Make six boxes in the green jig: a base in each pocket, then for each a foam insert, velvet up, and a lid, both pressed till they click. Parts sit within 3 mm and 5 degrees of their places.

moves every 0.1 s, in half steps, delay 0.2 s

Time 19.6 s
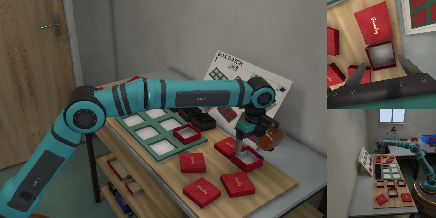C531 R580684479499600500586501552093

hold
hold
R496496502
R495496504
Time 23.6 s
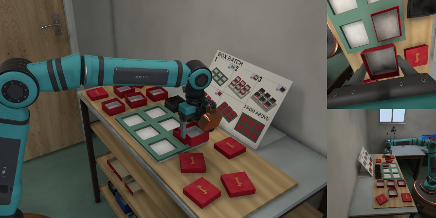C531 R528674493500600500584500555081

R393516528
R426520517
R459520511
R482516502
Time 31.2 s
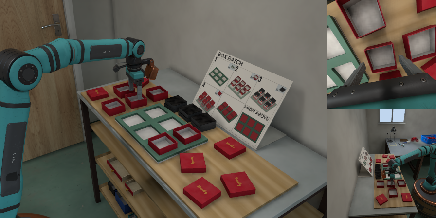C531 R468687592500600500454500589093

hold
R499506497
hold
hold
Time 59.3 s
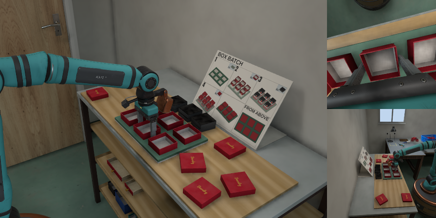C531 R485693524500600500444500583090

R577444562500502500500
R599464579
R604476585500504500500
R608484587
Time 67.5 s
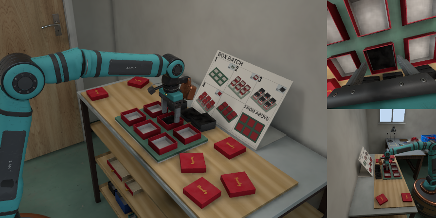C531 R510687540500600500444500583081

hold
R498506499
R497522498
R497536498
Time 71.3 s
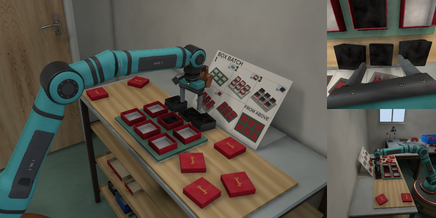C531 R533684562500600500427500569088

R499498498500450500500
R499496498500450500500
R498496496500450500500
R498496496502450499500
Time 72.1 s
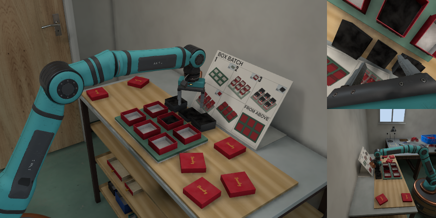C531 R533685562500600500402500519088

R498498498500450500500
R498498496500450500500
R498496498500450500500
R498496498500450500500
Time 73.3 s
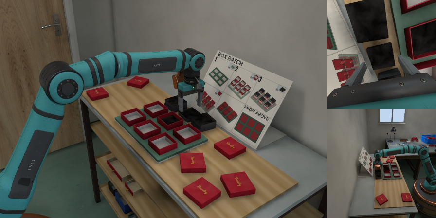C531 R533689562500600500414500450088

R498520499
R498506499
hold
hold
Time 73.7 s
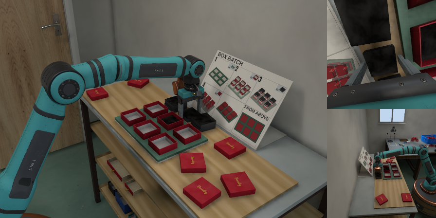C531 R533696562500600500414500450088

R499496497500500500460
R499496497500500500460
R499496497500500500460
R499498497500500500490
R499492497500500500490
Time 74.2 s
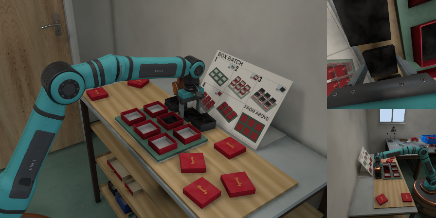C531 R533697562500600500414500450076

R499468497500500500490
R495438497500500500490
R481410493501500498490
R459400490500498500490
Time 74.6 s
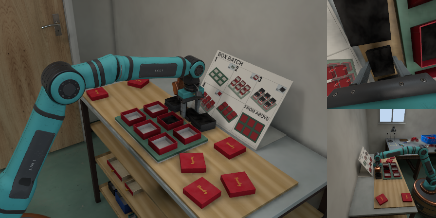C531 R533696562500600500414500450059

R427416483500498500490
R396438476500496500490
R376464471500496500490
R365476468
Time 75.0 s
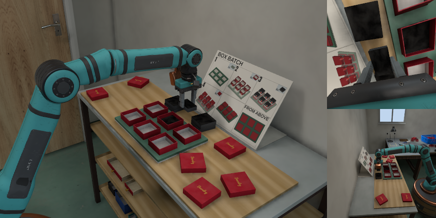C531 R528682561500600500414500449047

R365486467500496500500
R363492470
R363494467502496501495
R364498469502496501500
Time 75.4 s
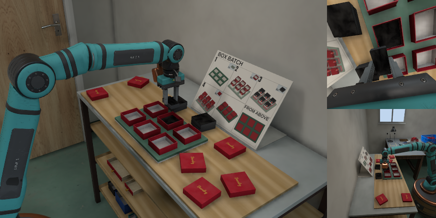C531 R507677557500600500415500447040

R364502468501496503500
R367508469499496502500
R386514473499496502500
R412518478
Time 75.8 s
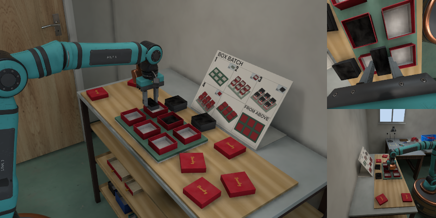C531 R486677552501600500416501445039

R445520485
R474520492
R491512496
R497506498
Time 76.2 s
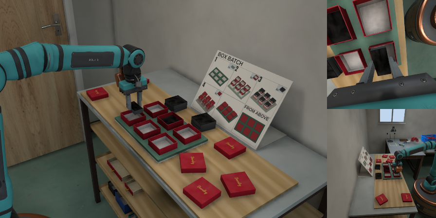C531 R470680548500600500417500444039

hold
hold
R498502499
R498506499
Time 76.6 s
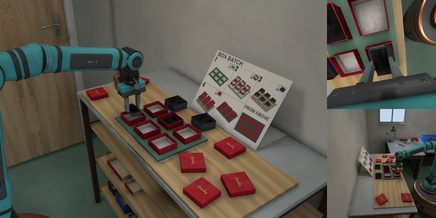C531 R469682548500600500417500444039

R498512499
R498514499
R498516499
R499516497
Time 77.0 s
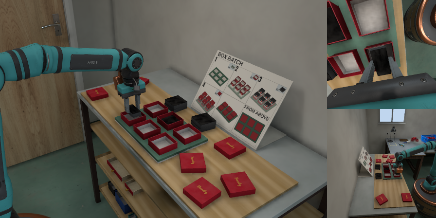C531 R469684548500600500417500444039

R499512497
hold
hold
hold
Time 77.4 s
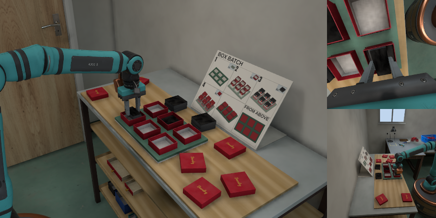C531 R469686548500600500417500444039

hold
R498496499501500498540
R498498499501500498540
R498498499500500500540
R499498497500500500525
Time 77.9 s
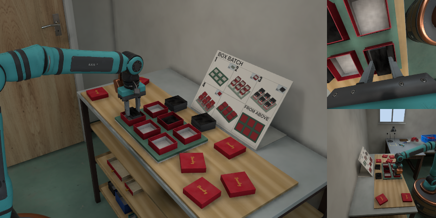C531 R469687548500600500417500444039

hold
hold
hold
hold
R498496499500500500460
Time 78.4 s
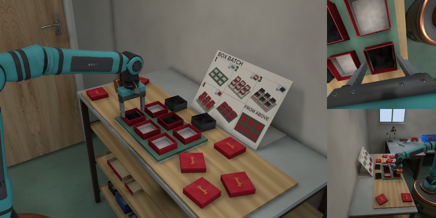C531 R469687548500600500417500444085

R498496499500500500460
R498498499500500500471
hold
R499498497
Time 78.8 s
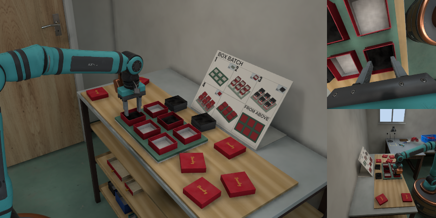C531 R469687548500600500417500444044

hold
R499506497
R498522496
R498536496
R498536496
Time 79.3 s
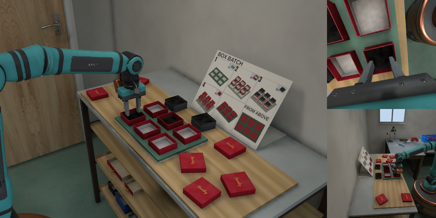C531 R469687548500600500417500444044

R498528499
hold
R498496499
R498470499
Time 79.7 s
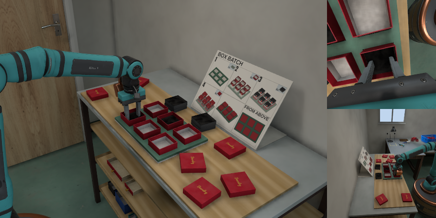C531 R469692548500600500417500444044

R498458499
R498458496
hold
R499490497
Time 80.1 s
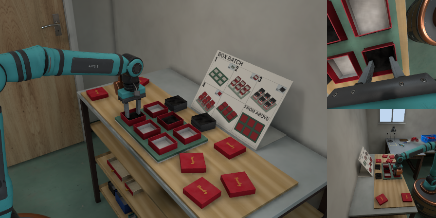C531 R469689548500600500417500444044

hold
hold
R517478511502500501540
R538462526502500501540
R571456548500500500540
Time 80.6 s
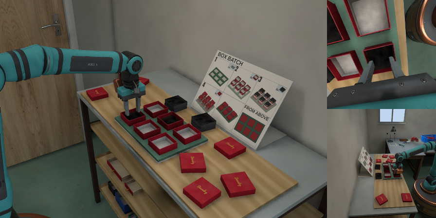C531 R469686548500600500417500444044

R596464565
R613476579
R620484584
R621490585
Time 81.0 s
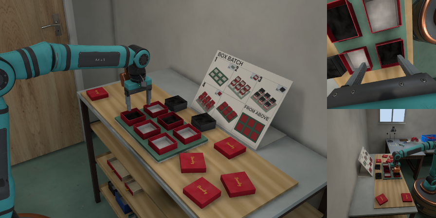C531 R477681554500600500417500444088

R621496585501502498500
R621502585
R618508582
R600516569
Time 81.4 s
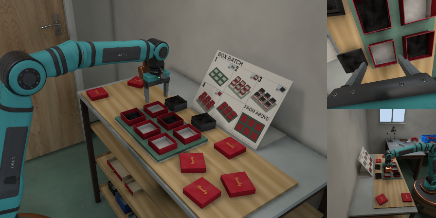C531 R497679568500600500417499444088

R578520552
R547522531
R522520514
hold
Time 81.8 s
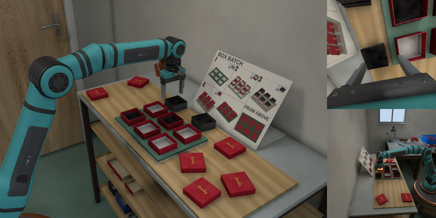C531 R514681580500600500417500445088

hold
R499500497
hold
hold
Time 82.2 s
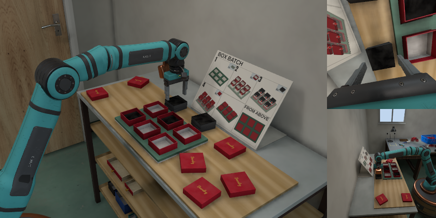C531 R517684582500600500417500445088

R499518497
R499534497502502501500
R499542497
R499534497
R497520498
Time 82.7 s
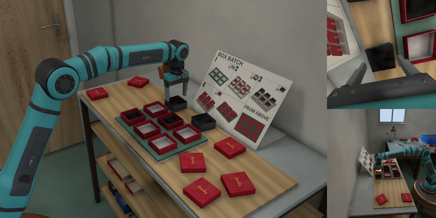C531 R517687582500600500417500445088

hold
R498500499
hold
hold
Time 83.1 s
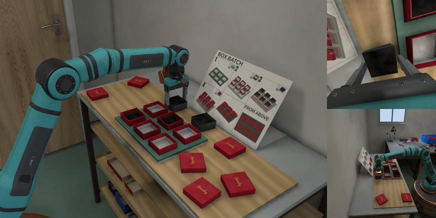C531 R517692582500600501416500445088

R499498497500500500460
R499496497500500500460
R499496497500500500460
R499496497
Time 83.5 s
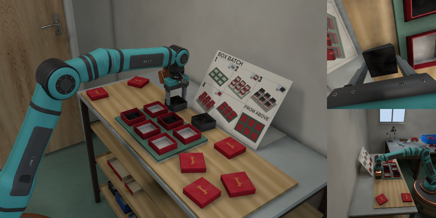C531 R517692582500600501416500445074

R499482497
R499458497
R488434490
R470420476
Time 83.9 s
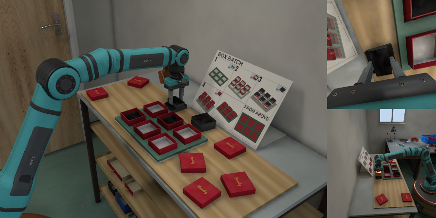C531 R517691582500600500416500445043

R445426460500498500494
R425444444
R410468434
R404488427500498500500
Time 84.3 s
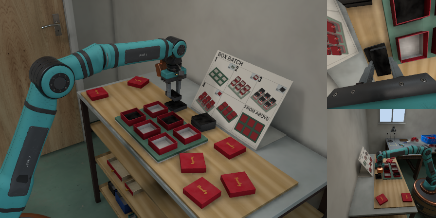C531 R512680579500600500416500445040

R412504434
R428516445500498500500
R451524465
R473524479
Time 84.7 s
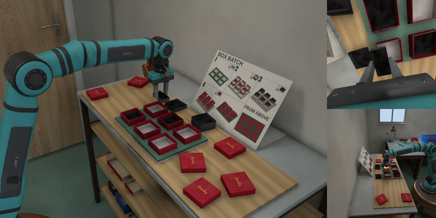C531 R498678568500600501417500444039

R488518492
hold
hold
R499498497
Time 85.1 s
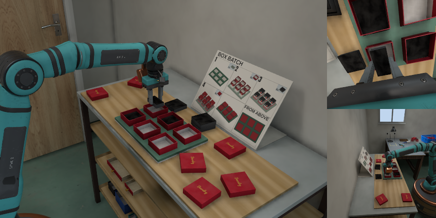C531 R493682565500600500417500444039

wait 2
R499502497
R498508496
R498514496
R498516496
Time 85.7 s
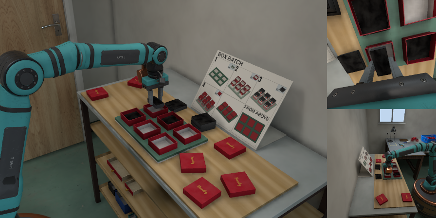C531 R493683565500600500417500444039

R499518497
R498516499
R498510499
hold
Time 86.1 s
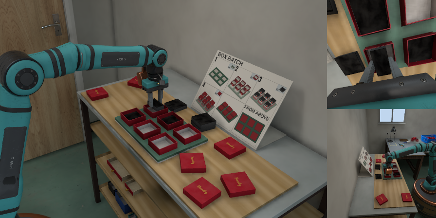C531 R493686565500600500417500444039

hold
hold
R499498497500500500540
R499498497500500500540
R499498497500500500538
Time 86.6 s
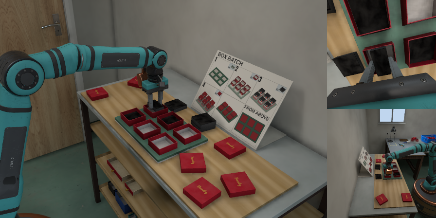C531 R493687565500600500417500444039

hold
hold
hold
hold
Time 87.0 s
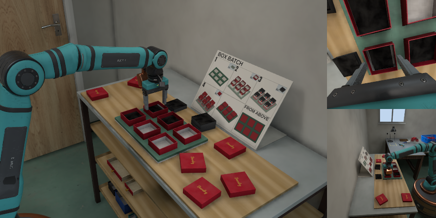C531 R493687565500600500417500444085

hold
R499496497500500500460
R499496497500500500460
R499496497500500500460
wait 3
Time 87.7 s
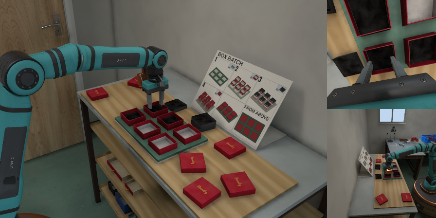C531 R493687565500600500417500444044

R498506499
R499522497
R498534496
R498536496
R498526496
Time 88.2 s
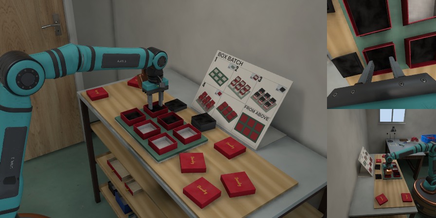C531 R493689565500600500417500444044

R498514499
R498496499
R498470499
R499456497
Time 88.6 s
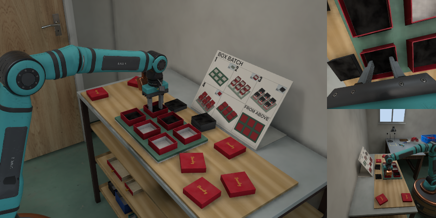C531 R493692564500600500417500444044

R499458497
hold
hold
hold
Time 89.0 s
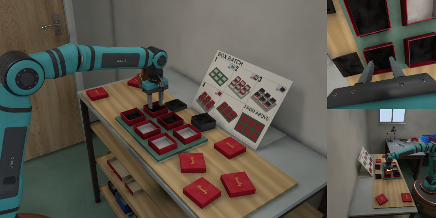C531 R493687564500600500417500444044

hold
R510474507500500500540
R526456518500500500540
R555448540500500500540
R579460558500502500500
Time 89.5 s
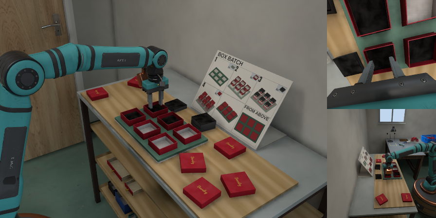C531 R493687564500600500417500444044

R597480571
R600496573
R586512562501502498500
R565522546
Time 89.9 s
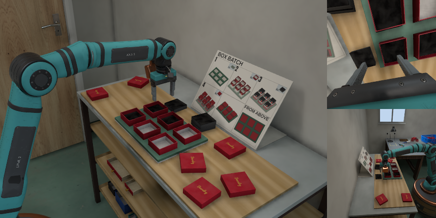C531 R504679573500600500417500444085

R537526527
R517522511
R505512503
R501506498
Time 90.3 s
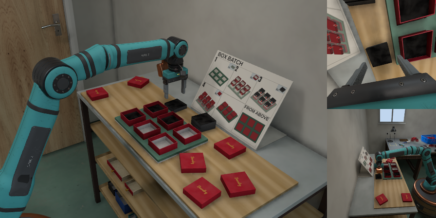C531 R516682582500600500416500445085

hold
hold
hold
hold
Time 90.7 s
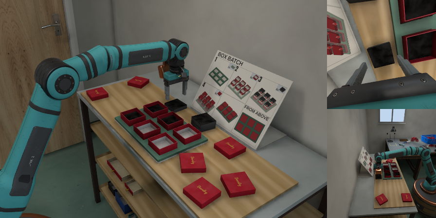C531 R517684582500600500416500445085

R498516499500494500500
R497536501500488500500
R497554501
R497558501500492500500
R497548498
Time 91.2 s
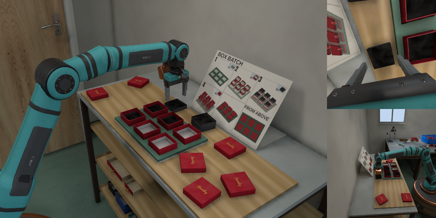C531 R517687582500600500418500443085

R497534498
R498518496
hold
hold
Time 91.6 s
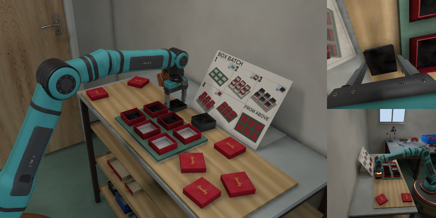C531 R517695583500600500420500440085

hold
R498496499500500500460
R498496499500500500460
R498496499500500500490
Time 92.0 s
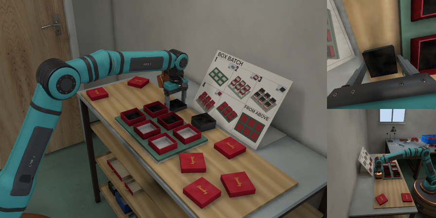C531 R517697583500600500420500440085

R500498497500500500490
R500492497500500500490
R500466497500500500490
R498436496500500500490
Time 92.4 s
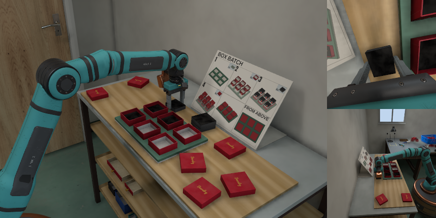C531 R516696583500600500420500440063

R490408483500500500490
R479400462500502500490
R463416430500502500490
R448438402500502500490
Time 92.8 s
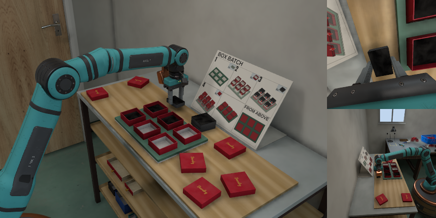C531 R517691582500600500420500440051

R439462383500502500500
R435478376
R433486374500502500500
R433492372
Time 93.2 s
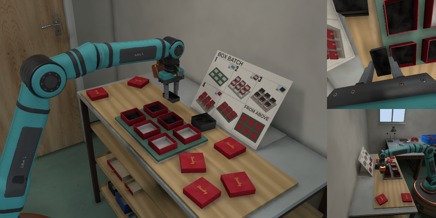C531 R510678569500600500419500441040

R431494374500504500496
R432498372
R433502373
R435506376499502502500
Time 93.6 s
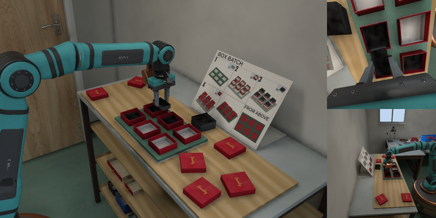C531 R499677549500600500419500442040

R444514395
R455520417499502502500
R472522449
R487520474
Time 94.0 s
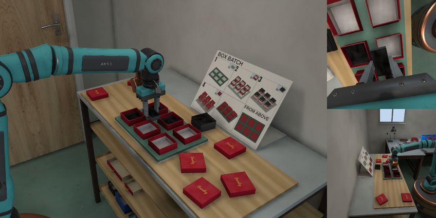C531 R489678530500600500418500443039

R494514491
hold
R498500499
hold
